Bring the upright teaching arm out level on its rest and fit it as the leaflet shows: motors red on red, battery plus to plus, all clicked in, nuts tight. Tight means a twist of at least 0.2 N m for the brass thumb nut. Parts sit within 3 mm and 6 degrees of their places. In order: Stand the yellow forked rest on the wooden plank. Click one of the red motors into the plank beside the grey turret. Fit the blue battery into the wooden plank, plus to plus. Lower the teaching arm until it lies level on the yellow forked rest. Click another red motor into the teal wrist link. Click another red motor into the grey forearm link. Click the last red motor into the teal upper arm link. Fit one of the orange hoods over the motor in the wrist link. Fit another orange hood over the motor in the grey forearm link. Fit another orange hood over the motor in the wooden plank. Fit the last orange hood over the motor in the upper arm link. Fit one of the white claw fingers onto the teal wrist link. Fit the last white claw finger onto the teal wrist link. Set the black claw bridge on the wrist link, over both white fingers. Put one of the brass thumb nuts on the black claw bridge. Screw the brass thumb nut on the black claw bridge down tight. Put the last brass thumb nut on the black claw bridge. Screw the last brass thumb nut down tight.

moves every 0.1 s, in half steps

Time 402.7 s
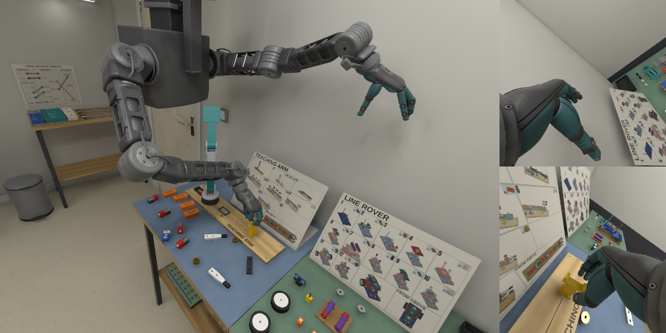C528 R516659433506600503572498430035t515522624i524572625m507571625r490540561e426580393 L599536415525596515416514552096t515512623i521394624m504394625r487393622e521513498

R392490494500458503500e416464433
R381506495500454503500e411462439
R381506495500454503500e410456448
R384506495500454503500r500500501e411452455
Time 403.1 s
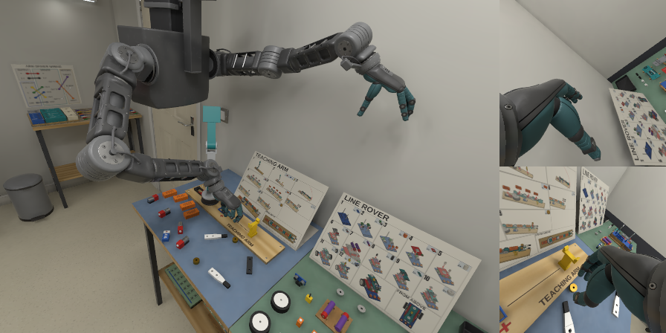C528 R491657432503600503591499458033t515523624i524571625m506571625r490540565e408572380 L599536415525596515416514552096t515512623i521394624m504394625r487393622e521513498

R384506495498454501500e413448461
R382506494498452501500
R382504494498454501500
R385504494498454501500
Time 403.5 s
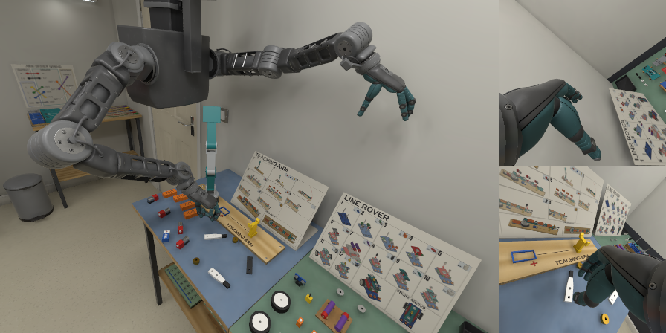C528 R470658431501600502599499486033t515523624i524571625m506571625r490540566e390561374 L599536415525596515416514552096t515512623i521394624m504394625r487393622e522513498

R385508497498454501500
R394516495498458501500
R408526494498464501500
R443536498500476500500
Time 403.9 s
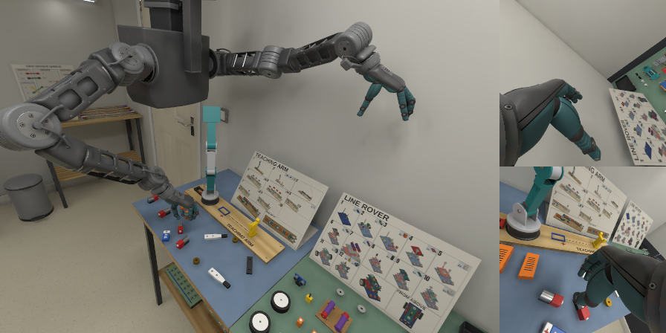C528 R447660430500600501599500517033t515523624i524571625m506571625r490540566e376552372 L599536415525596515416514552096t515512623i521394624m504394625r487393622e521513498

R474540499e505512504
R496528501
hold
hold
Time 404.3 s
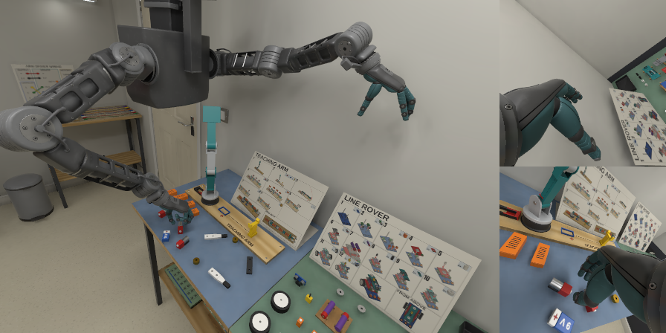C528 R441666429500600501597500525033t515523624i524571625m506571625r490540566e377554373 L599536415525596515416514552096t515512623i521394624m504394625r487393622e521513498

hold
R500514507
R498528514498498501500
R497540520
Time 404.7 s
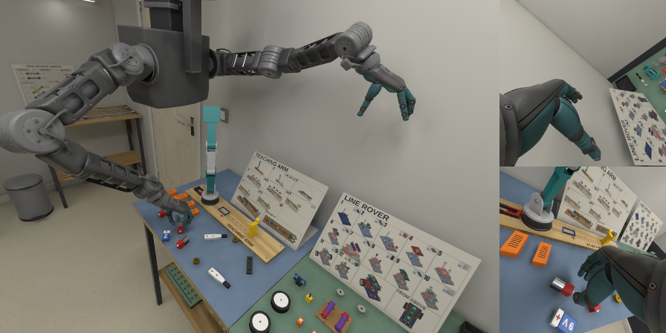C528 R441669431500600500597500525033t515523624i524571625m506571625r490540566e378557374 L599536415525596515416514552096t515512623i521394624m504394625r487393622e521513498

R498544517
R497542510
R500534503
R499520498
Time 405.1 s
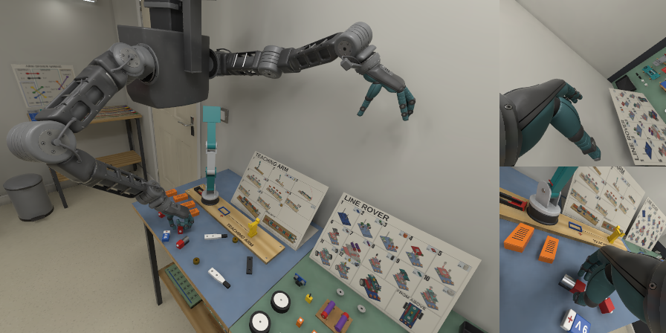C528 R441677433500600500597500525033t515523624i524571625m506571625r490540566e380563376 L599536415525596515416514552096t515512623i521394624m504394625r487393622e521513498

hold
hold
hold
Rt500504500i500496500m500496500
hold
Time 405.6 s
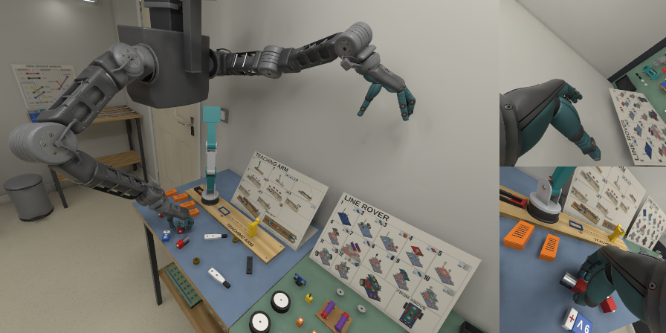C528 R441678433500600500597500525031t515524624i524570625m506570625r490540566e381564377 L599536415525596515416514552096t515512623i521394624m504394625r487393622e521513498

Rt500504500i500496500m500496500
Rt500504500i500496500m500496500
Rt500504500i500496500m500496500
Rt500504500i500496500m500496500
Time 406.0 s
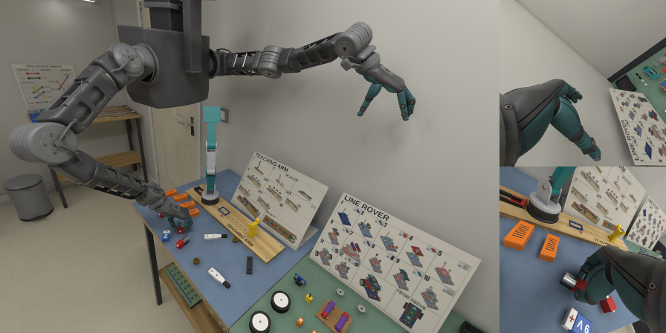C528 R441678433500600500597500525021t515529624i524564625m506564625r490540566e381564377 L599536415525596515416514552096t515512623i521394624m504394625r487393622e521513498

Rt500504500i500495500m500496500
Rt500503499i500498499m500499499
Rt501514496i499494498m500494498r500501498
Rt502524491i498490496m500490495r500500497
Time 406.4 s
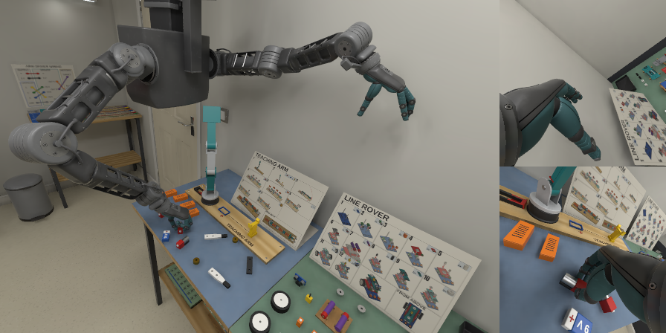C528 R441678433500600500597500525017t515531624i524563625m506563625r490540565e381564377 L599536415525596515416514552096t515512623i521394624m504394625r487393622e521513498

R500490500t503525490i498488496m499489495r500500497
R500474500t503525491i498487496m499487495r500500497
R486460498500496500500r500500497
R462452496500490500500r500500497
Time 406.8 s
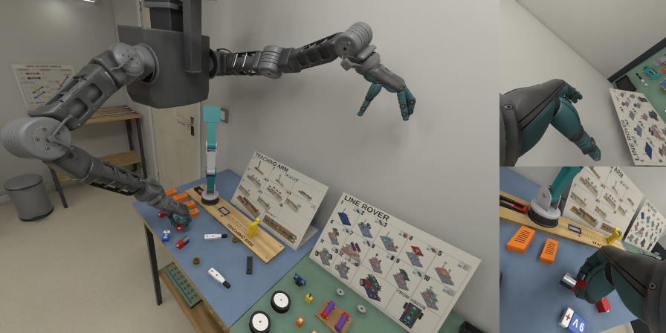C528 R439673433500600500596500527016t515532624i524562625m506562625r490540561e379560375 L599536415525596515416514552096t515512623i521394624m504394625r487393622e521513498

R432456494500486500500r500500497
R408468492500482500500
R402480504500476500500i498487495r500501497
R409480526500472500500
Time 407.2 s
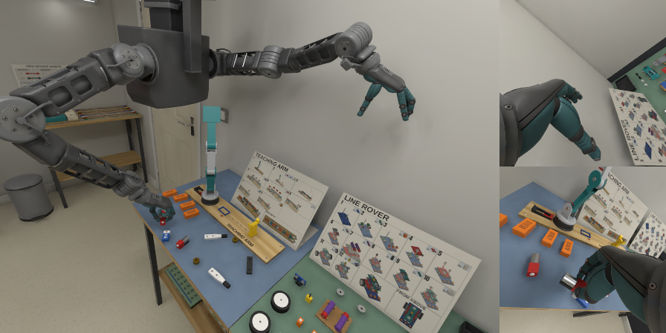C528 R423667432500600499592501539016t515532624i523562625m506562625r490541558e368549374 L599536415525596515416514552096t515512623i521394624m504394625r487393622e521513498

R444482555501472502500e492488499
R487484582501476502500r500501499e523522497
R528488597500482500500
R545490599500486500500
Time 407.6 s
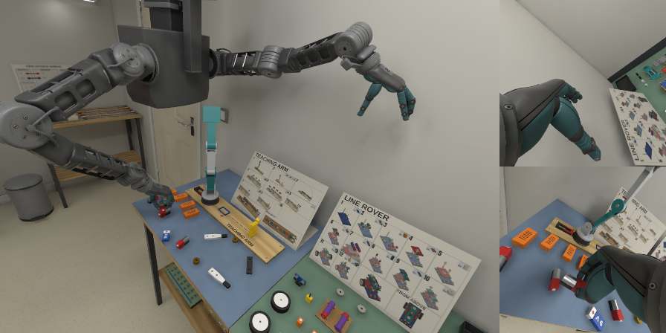C528 R419663450500600500584501554016t515532624i523562625m506562625r490542556e370552374 L599536415525596515416514552096t515512623i521394624m504394625r487393622e521513498

R552494596501488502500r500501499
R556494593501490502500e581572514
R558494594500490500500e586572520
R557492592500490500500e587570529
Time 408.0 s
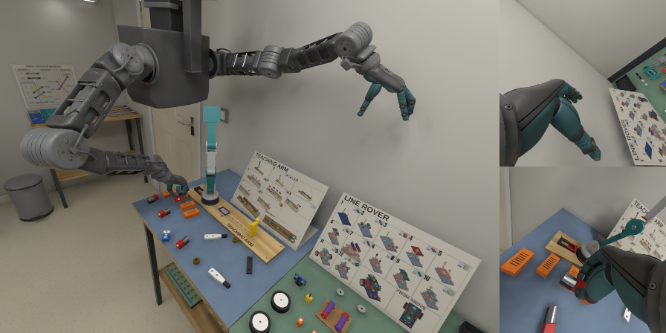C528 R431662469499600500580501561016t515532624i523562625m506562625r490543555e386567377 L599536415525596515416514552096t515512623i521394624m504394625r487393622e521513498

R556494593500490500500e586566538
R557492592500492500500e587562545
R557494592500492500500e587556552
R557494592500490500500e586550558
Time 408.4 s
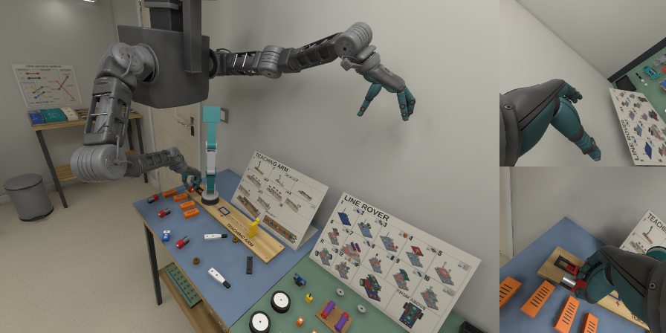C528 R442661488499600499576501565016t515532624i523562625m506562625r490543555e404580387 L599536415525596515416514552096t515512623i521394624m504394625r487393622e521513498

R554500587500490500500e579544561
R548512577500492500500e566538561
R534526555e545528549
R516534528502498499500
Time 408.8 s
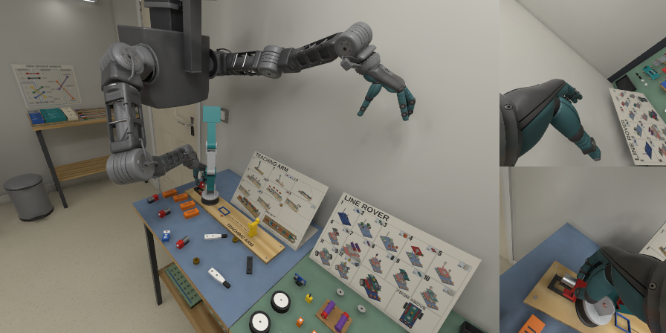C528 R451664502499600499573501569016t515532624i523562625m506562625r490543555e418588399 L599536415525596515416514552096t515512623i521394624m504394625r487393622e521513498

R503530508
R499516498
R502504499
hold
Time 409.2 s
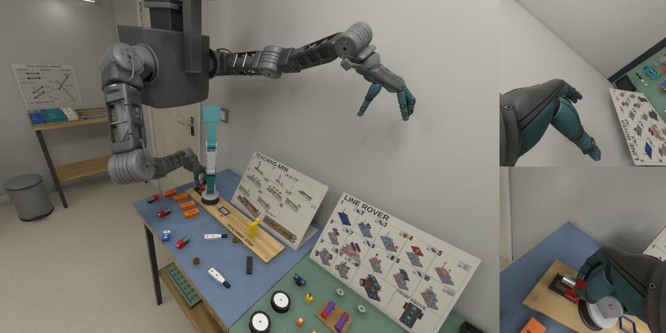C528 R452667502499600500572500569016t515532624i523562625m506562625r490543555e417589400 L599536415525596515416514552096t515512623i521394624m504394625r487393622e521513498

R500500500
R500506500503500500500t502525490i499488496m500488494
R501520502507498500500
R500528500508498501500
R500526500506500501500
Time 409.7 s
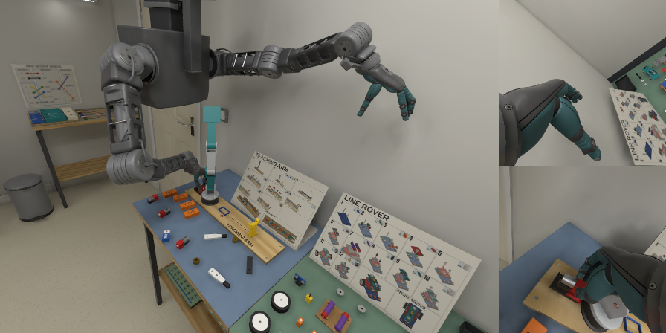C528 R452671502499600503572498570016t515532624i524562625m507562625r490543555e416590401 L599536415525596515416514552096t515512623i521394624m504394625r487393622e521513498

R500522500
R498520501502500499500
R499520498
R498520497
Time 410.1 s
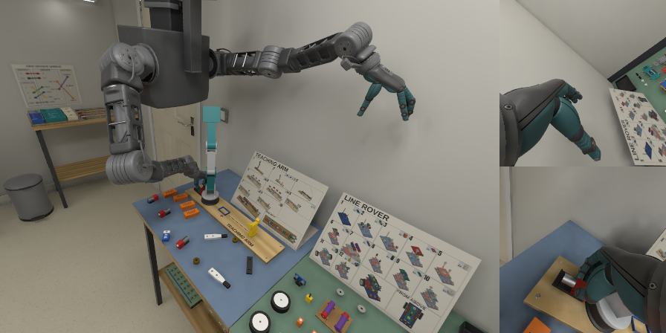C528 R452675503500600505572497570015t515532624i524562625m507562625r490543555e415591402 L599536415525596515416514552096t515512623i521394624m504394625r487393622e521513498

R498522494
R497528492
R495528494
R497528492
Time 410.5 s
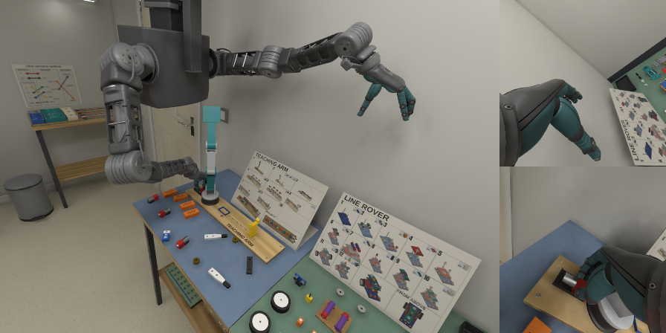C528 R452676503500600506572496570015t515531624i524561625m507561624r490543555e414591402 L599536415525596515416514552096t515512623i521394624m504394625r487393622e522513498

hold
hold
R496516495
R498508497e507500500
R499500498
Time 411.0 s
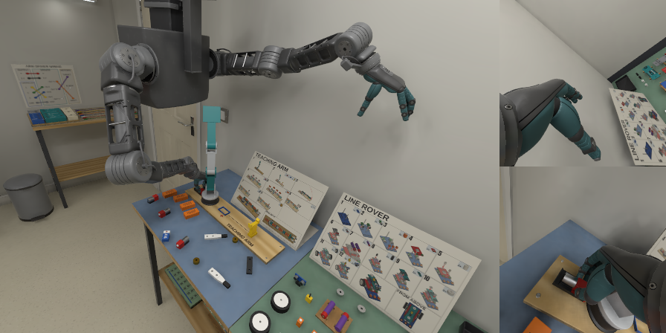C528 R452676503500600505572496570015t515531624i524561625m507562624r490543555e415591402 L599536415525596515416514552096t515512623i521394624m504394625r487393622e521513498

R500492500
hold
R500494500
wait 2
R500498500t501513496i498494498m499494498
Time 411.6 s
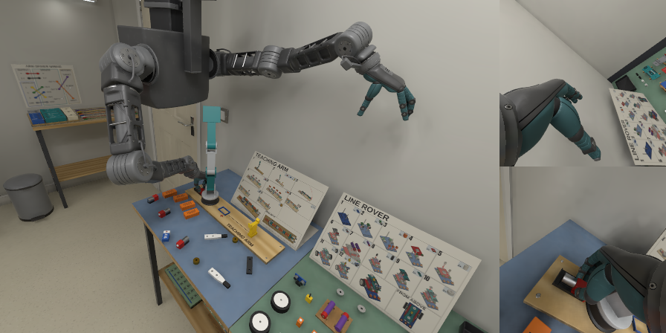C528 R452675503500600505572497570016t515531624i524562625m507562624r490543555e415591402 L599536415525596515416514552096t515512623i521394624m504394625r487393622e521513498

R500500500t501500500i500499500m500499500
R500502500t500498500i500502500m500502500
R500502500t500497500i501504500m500504500
R500486500t500491500i500511500m500511500r500499503
R499464496500498500500t500490500r500498506
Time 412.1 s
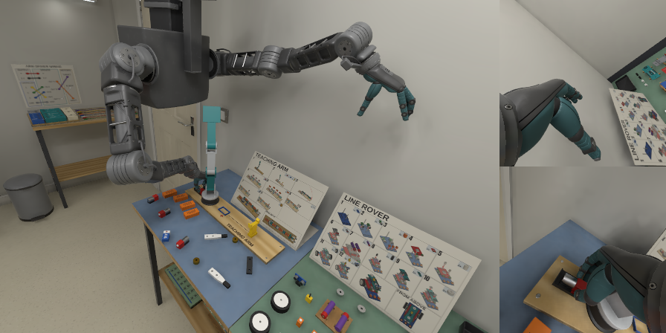C528 R452674503500600505572497570026t515526624i525567625m507567625r490543556e415591402 L599536415525596515416514552096t515512623i521394624m504394625r487393622e521513498

R489446476500484500500t500494500i499506500m500506500r500497506
R478444451498466501500r500499506e539436433
R467462427498448501500r500500505e558410424
R459486413500436500500e572394430
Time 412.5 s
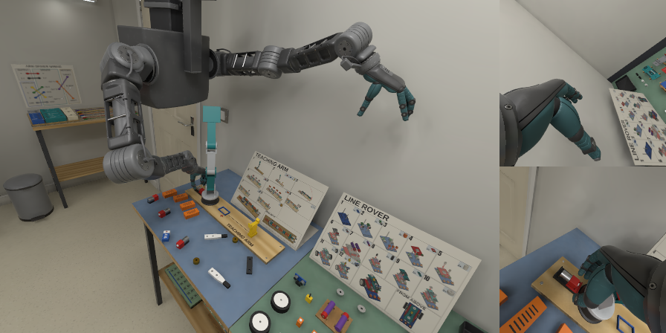C528 R448664494499600504555497583038t515520624i524573625m507573625r490540564e422579390 L599536415525596515416514552096t515512623i521394624m504394625r487393622e521513498

R452500403500432500500r500500502e586384448
R456504405498434501500e595386470
R468502424498448501500
R479504448498462501500e550446500
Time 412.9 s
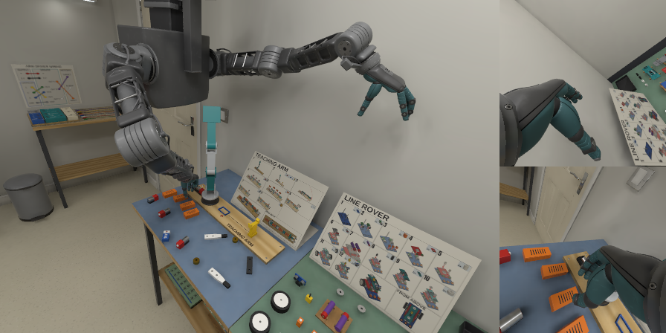C528 R439664477498600503515497599038t515520624i524573625m507573625r490540566e437558383 L599536415525596515416514552096t515512623i521394624m504394625r487393622e522513498

R482502463498472501500e519470496
R485502466498474501500e498484491
R485500466498474501500e490486487
R486502468500474500500e489488488
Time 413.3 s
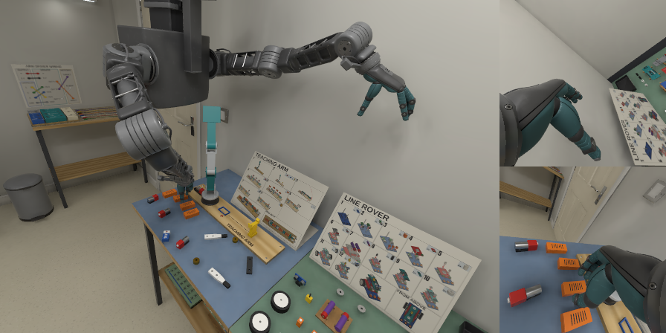C528 R436664469498600501495499600038t515520624i524573625m507573625r490540566e438554381 L599536415525596515416514552096t515512623i521394624m504394625r487393622e521513498

R487502467500472500500e490490490
R486500465500470500500e493488490
R486500465500468500500e494490492
R486500465500468500500e487492490
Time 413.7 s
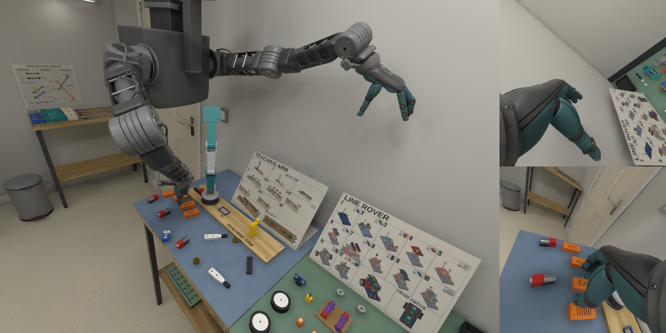C528 R433665463498600501478499597038t515520624i524573625m507573625r490540566e436551378 L599536415525596515416514552096t515512623i521394624m504394625r487393622e521513498

R483500455500458500500e468502484
R480500440503442500500e452508479
R481502434503432500500e450514483
R486502435502430499500e461516492
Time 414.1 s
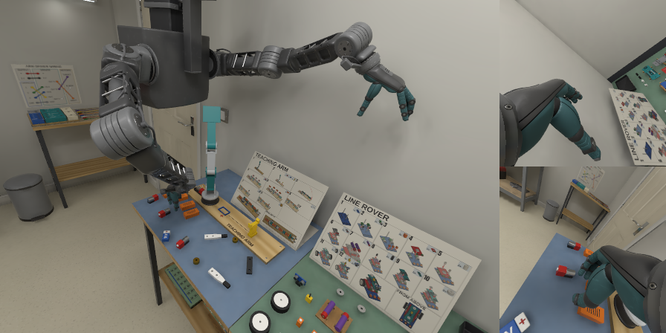C528 R429665451498600501441498581038t515520624i524573625m507573625r490540566e428553375 L599536415525596515416514552096t515512623i521394624m504394625r487393622e521513498

R490502440500428497500e470520497
R495504444500428497500e478522501
R499502448499430498500e481526504
R501502449499430498500e482526506
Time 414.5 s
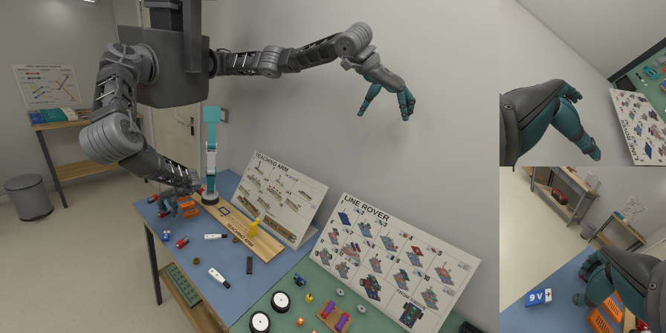C528 R428665440499600501412498548038t515520624i524573625m507573625r490540566e422557375 L599536415525596515416514552096t515512623i521394624m504394625r487393622e521513498

R503504450500430497500e482526506
R503504450500430497500e495516506
R503510458499440498500e503512508
R504518469499454498500e502516509
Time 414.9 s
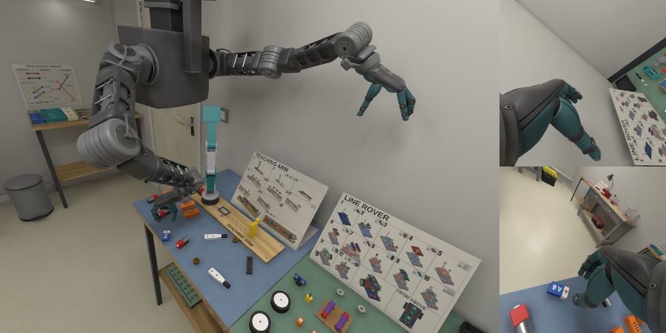C528 R428666429499600500400499497038t515520624i524573625m507573625r490540566e420560376 L599536415525596515416514552096t515512623i521394624m504394625r487393622e521513498

R502518483499474498500e498514507
hold
R502502499499498498500
hold
